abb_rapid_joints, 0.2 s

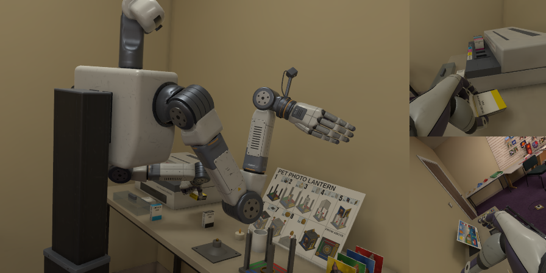R joints 28 13 17 141 120 105 -94, 368 -523 524, 66 -66 -36, -71 -71 0, 96, tips 15 -12 123, 21 106 124, 4 106 125, -13 107 122, -28 104 102. L joints 29 9 -50 78 -24 -101 135, 594 164 107, 50 9 -86, -3 -99 -12, 28, tips 14 -17 124, 15 -74 125, 6 -45 63, -10 -42 57, -22 -42 52. Torso joints 850. Base. Camera -704 -888 632, 78 61 -15, 63 -78 7
T_ROB_R: MoveAbsJ [27.6,13.1,17.3,141.1,120.3,105.3,-93.6], vmax, fine, tool0;
T_ROB_R: g_MoveTo 96.0;
T_ROB_R: Set_thumb [14.9,-12.0,123.1];
T_ROB_R: Set_index [21.1,105.6,124.2];
T_ROB_R: Set_middle [3.9,106.3,125.3];
T_ROB_R: Set_ring [-12.6,106.7,121.6];
T_ROB_R: Set_little [-28.1,104.4,102.2];
T_ROB_L: MoveAbsJ [29.2,8.9,-49.6,78.2,-24.5,-101.2,135.1], vmax, fine, tool0;
T_ROB_L: g_MoveTo 28.0;
T_ROB_L: Set_thumb [14.5,-16.5,124.1];
T_ROB_L: Set_index [15.2,-74.4,125.0];
T_ROB_L: Set_middle [6.2,-44.6,63.0];
T_ROB_L: Set_ring [-10.5,-42.1,56.6];
T_ROB_L: Set_little [-21.9,-41.7,51.6];
Set_torso [850.4];
Set_base [0.0,0.0,0.0];

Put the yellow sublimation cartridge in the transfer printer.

T_ROB_R: MoveAbsJ [27.7,13.1,17.2,141.1,120.2,105.3,-93.6], vmax, fine, tool0;
T_ROB_L: MoveAbsJ [29.8,14.0,-51.9,85.3,-23.2,-101.0,125.3], vmax, fine, tool0;
T_ROB_L: g_MoveTo 12.5;
T_ROB_L: Set_thumb [17.5,-32.5,121.1];
T_ROB_L: Set_index [16.2,-59.5,121.9];
T_ROB_L: Set_middle [6.2,-44.7,62.9];
T_ROB_L: Set_ring [-10.7,-42.3,56.5];
T_ROB_L: Set_little [-21.7,-41.7,51.0];
